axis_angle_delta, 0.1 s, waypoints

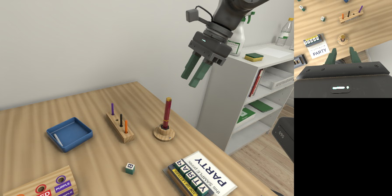R 524 -44 207, 36 10 -93, 36 -93 4, 40. Camera 615 427 414, 5 -85 -52, -99 -9 6

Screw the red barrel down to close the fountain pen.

done
